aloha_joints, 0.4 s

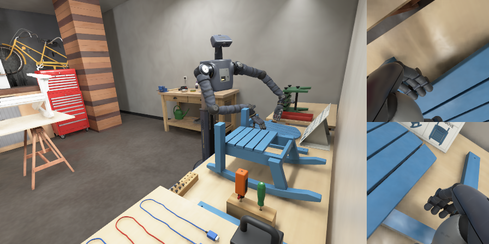R joints 25 6 -71 86 4 -65 63, 404 114 83, -15 14 -98, 96 25 -11, 57, tips 15 11 124, 21 82 125, 4 83 125, -12 84 122, -28 85 109. L joints 40 72 -87 66 133 -51 80, 395 466 105, 30 -85 -44, 30 -35 89, 41, tips 15 -19 124, 21 -75 125, 4 -75 125, -12 -76 122, -28 -77 109. Torso joints 802. Base. Camera 1246 -1255 664, -79 54 -30, 58 81 -7
[0.694, 1.258, -1.515, 1.144, 2.321, -0.889, 1.402, 0.43, 0.015, -0.019, 0.124, 0.021, -0.075, 0.125, 0.004, -0.075, 0.125, -0.012, -0.076, 0.122, -0.028, -0.077, 0.109, 0.437, 0.099, -1.244, 1.495, 0.061, -1.134, 1.107, 0.60, 0.015, 0.011, 0.124, 0.021, 0.082, 0.125, 0.004, 0.083, 0.125, -0.012, 0.084, 0.122, -0.028, 0.085, 0.109, 0.802, 0.000, 0.000, 0.000]

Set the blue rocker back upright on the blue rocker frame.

[0.609, 1.091, -1.482, 0.922, 2.374, -0.884, 1.295, 0.43, 0.015, -0.018, 0.124, 0.021, -0.075, 0.125, 0.004, -0.075, 0.125, -0.012, -0.075, 0.122, -0.027, -0.078, 0.109, 0.405, 0.074, -1.251, 1.356, 0.020, -1.005, 1.118, 0.60, 0.015, 0.010, 0.124, 0.021, 0.082, 0.125, 0.004, 0.084, 0.125, -0.012, 0.083, 0.122, -0.027, 0.085, 0.109, 0.802, 0.000, 0.000, 0.000]
